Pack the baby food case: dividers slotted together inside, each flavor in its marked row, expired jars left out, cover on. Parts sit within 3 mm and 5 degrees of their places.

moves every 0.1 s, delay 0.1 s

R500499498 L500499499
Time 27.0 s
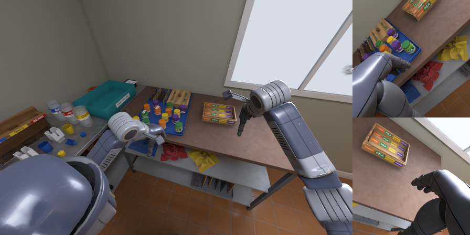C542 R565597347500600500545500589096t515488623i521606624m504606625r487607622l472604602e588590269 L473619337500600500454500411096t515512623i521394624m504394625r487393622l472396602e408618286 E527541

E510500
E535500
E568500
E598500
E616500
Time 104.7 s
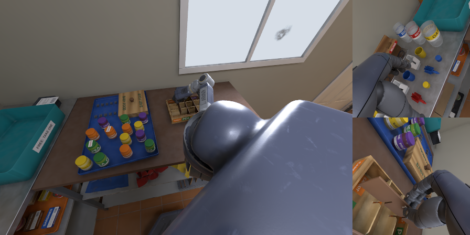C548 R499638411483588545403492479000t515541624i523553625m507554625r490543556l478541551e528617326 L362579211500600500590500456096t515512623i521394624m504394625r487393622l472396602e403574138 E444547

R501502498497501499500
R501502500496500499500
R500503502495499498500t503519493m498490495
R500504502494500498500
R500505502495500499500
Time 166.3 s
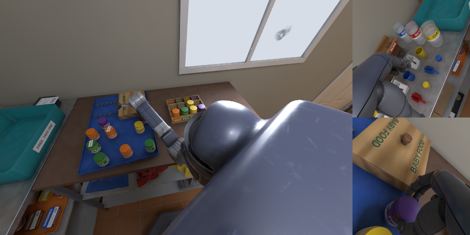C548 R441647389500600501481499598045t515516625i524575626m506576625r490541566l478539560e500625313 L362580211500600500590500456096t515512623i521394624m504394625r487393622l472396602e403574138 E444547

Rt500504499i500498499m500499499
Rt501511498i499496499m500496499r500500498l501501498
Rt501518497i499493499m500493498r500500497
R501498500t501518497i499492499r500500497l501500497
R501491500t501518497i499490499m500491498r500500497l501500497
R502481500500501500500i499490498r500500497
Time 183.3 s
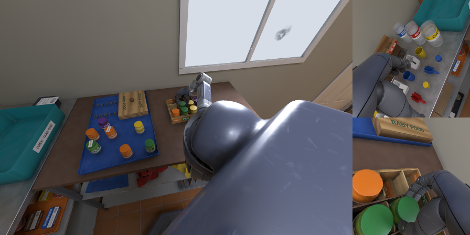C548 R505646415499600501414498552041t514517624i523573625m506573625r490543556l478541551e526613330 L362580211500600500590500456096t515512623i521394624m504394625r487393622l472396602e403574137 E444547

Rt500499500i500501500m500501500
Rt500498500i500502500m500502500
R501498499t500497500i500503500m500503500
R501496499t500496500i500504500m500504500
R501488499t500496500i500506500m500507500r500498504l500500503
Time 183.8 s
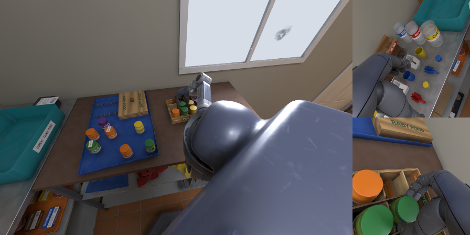C548 R505645415499600501414498552048t514514624i524576625m506577626r490543556l478541551e526613330 L362580211500600500590500456096t515512623i521394624m504394625r487393622l472396602e403574137 E444547

R499481496500498500500l500499503
R493474486501492499500t501499500r500498507l501498506e504499501
R485473474502485499500r500500504l501499503
R479483463502481499500r500500504l500500503
R474494456502480499500l500500502
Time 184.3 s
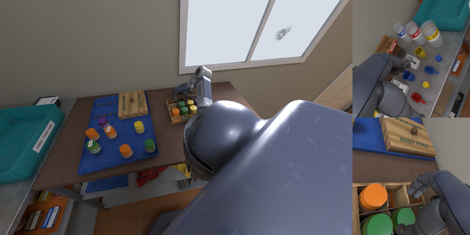C548 R501634407500600504407498538057t515511624i524582625m506583626r490541563l478540557e527613330 L362579211500600500590500456096t515512623i521394624m504394625r487393622l472396602e403573137 E444547

R473499453502481499500m500499500r500500502
R473500453502481500500t500501500l501500501
R473500453502480500500r500499501l501500501
R473500453502480500500r500499501
R473500453502481500500l500499501
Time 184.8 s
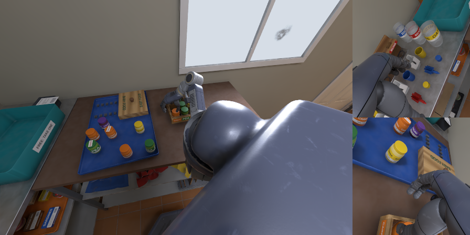C548 R486633382499600509400499502056t515511624i524582625m506582626r490541565l479540559e523622320 L362579211500600500590500456096t515512623i521394624m504394625r487393622l472396602e403573138 E444547

R473500453501481500500
R474500453502481500500
R474500454502481501500
R474500454502481501500
R474501454502481501500e496506486
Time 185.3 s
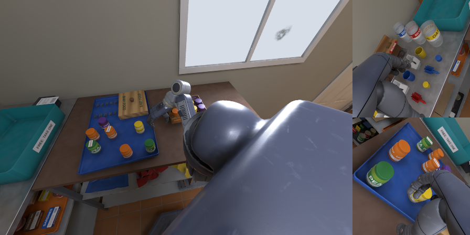C548 R470633357495599513406500466056t515511624i524582625m506582626r490540566l478539560e519629310 L362579211500600500590500456096t515512623i521394624m504394625r487393622l472396602e403573138 E444547

R476502457501481501500
R479504462501483501500
R487510475501489501500
R494513489
R499509497
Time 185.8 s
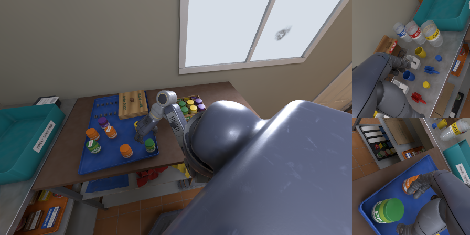C548 R459637339490599514419501441056t515511624i524582625m506582626r490540566l478539560e517632302 L362580211500600500590500456096t515512623i521394624m504394625r487393622l472396602e403574138 E444547

hold
hold
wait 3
R501500501
hold
hold
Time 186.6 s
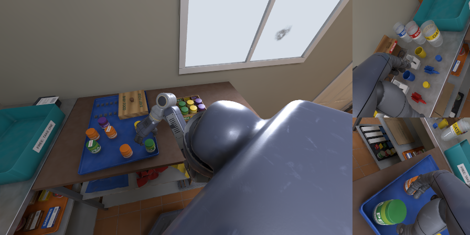C548 R459638338490599514419500441056t515511624i524582625m506582626r490540566l478539560e517632300 L362579211500600500590500456096t515512623i521394624m504394625r487393622l472396602e403574138 E444547

hold
R502506500
R503512500
R503514500
R502513499
R501512499
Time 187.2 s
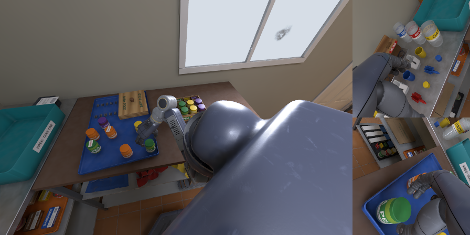C548 R459642339490599514419500441056t515511624i524582625m506582626r490540566l478539560e517633297 L362579211500600500590500456096t515512623i521394624m504394625r487393622l472396602e403573138 E444547

R501511500
R501506500
hold
hold
R501500500t500504500i500496500m500495499
Rt500505500i500495500m500494499
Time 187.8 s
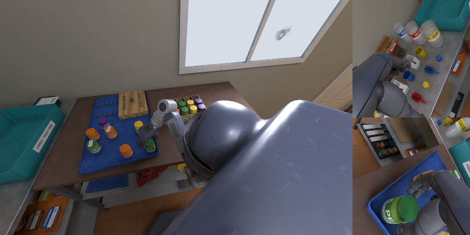C548 R459647338490599514419500441056t515511624i524582625m506582626r490540566l478539560e517634294 L362579211500600500590500456096t515512623i521394624m504394625r487393622l472396602e403574138 E444547

Rt500505500i500495500m500495500
Rt500504500i500495500m500495500
Rt500504500i500495500m500501500
Rt500499500i500498500
Rt500506499i500498499m500497499l501500499
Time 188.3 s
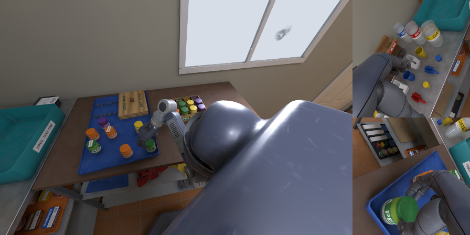C548 R459647339490599514419500441044t515516625i524575626m506576625r490540566l478539560e517634294 L362579211500600500590500456096t515512623i521394624m504394625r487393622l472396602e403574138 E444547

Rt501513498i499495499m500492499r500500497l501501497
Rt501518497i499492499m500490498
R501498500m500492498r500500497l501500497
R501491500t501518497i499491499m500491498r500500497l501500498
R501481500l501500498
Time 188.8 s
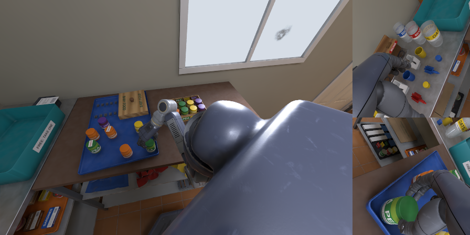C548 R459647339490599514419500441042t515518624i524574625m506575625r490540563l479539557e517634295 L362579211500600500590500456096t515512623i521394624m504394625r487393622l472396602e403574138 E444547

R503469503500503501500r500500497l500500498
R505459508500507501500i499491498l500500498
R509458518500513500500r500501497l500500498e509487533
R514464528500517500500e519483536
R519476538500518500500r500501498l500501498e525483531
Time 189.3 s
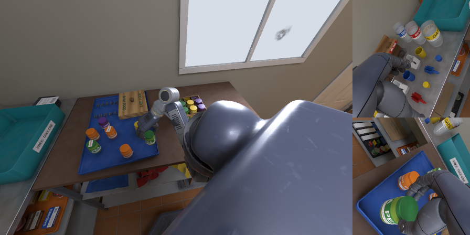C548 R461630343491598515413500451041t515518625i524574625m506575625r490540559l479540553e518630306 L362580211500600500590500456096t515512623i521394624m504394625r487393622l472396602e403574138 E444547

R521487543500516500500e527483525
R522495545500515500500e521485519
R521499546500514500500r500501499l500501499
R521499546500514500500
R521499545500514500500
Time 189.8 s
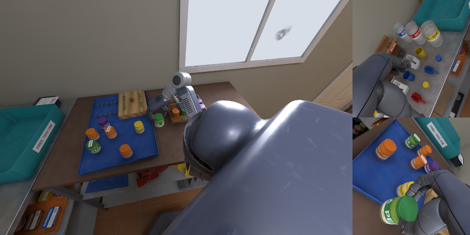C548 R472623366497599516402500479041t515518625i524574625m506574625r490541557l478541551e529622319 L362579211500600500590500456096t515512623i521394624m504394625r487393622l472396602e403573138 E444547

R522499545501514500500r499502499
R522499545501514500500
R522499545501514500500
R521499545501514500500e506483516
R521499545501514500500
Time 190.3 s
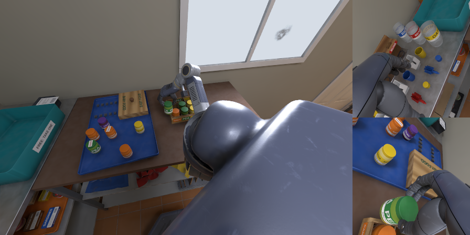C548 R484623392501599516400500506041t515518625i524574625m506574625r490543556l478541551e532615326 L362579211500600500590500456096t515512623i521394624m504394625r487393622l472396602e403573138 E444547

R521498545501514500500
R521498545501513500500
R521498545501513499500
R519499542501513499500
R517500538501512500500
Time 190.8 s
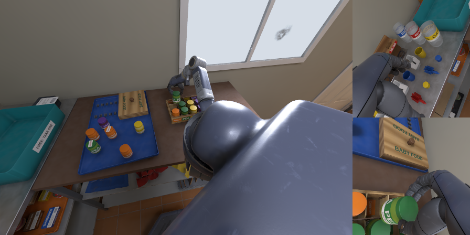C548 R496623417505599515405500532041t515518625i524574625m506574625r490543556l478541551e533604336 L362579211500600500590500456096t515512623i521394624m504394625r487393622l472396602e403574137 E444547

R511505525501508500500
R505509511501504500500
R502506503
hold
hold
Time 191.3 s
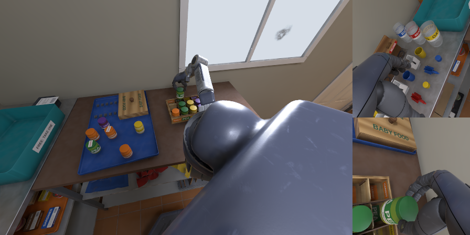C548 R502627429507599515410500544041t515518625i524574625m506574625r490543556l478541551e531597341 L362579211500600500590500456096t515512623i521394624m504394625r487393622l472396602e403574137 E444547

hold
hold
R499498498
R499498497
hold
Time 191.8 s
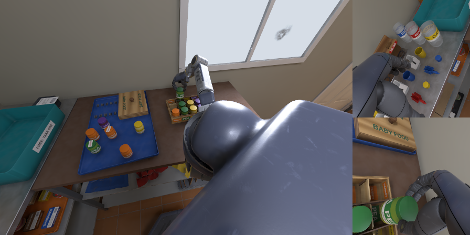C548 R501627429507599515410500544041t515518625i524574625m506574625r490543556l478541551e531598340 L362579211500600500590500456096t515512623i521394624m504394625r487393622l472396602e403574137 E444547

hold
hold
R501506499501500500500
R501514499
R501519498501500501500
R500520498
